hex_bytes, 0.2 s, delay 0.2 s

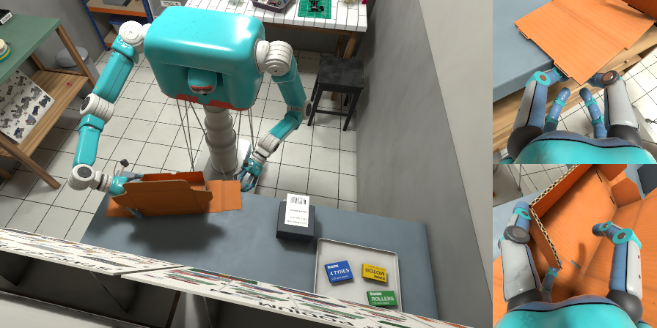R -388 925 475, 76 65 5, 10 -5 -99, 126, tips 0 -75 122, 40 0 123, 0 91 111, -39 0 122. L -42 999 537, -55 56 -62, -79 -58 18, 25, tips 0 20 123, 19 0 123, 0 -19 123, -19 0 123. Base. Camera 1747, -1 84 55, 100 2 0

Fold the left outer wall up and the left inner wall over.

8008008008008008000008008008008008008008008008008008008008AD8D276280080080048E8008877EF8418008008007CA8007CC800800800800800
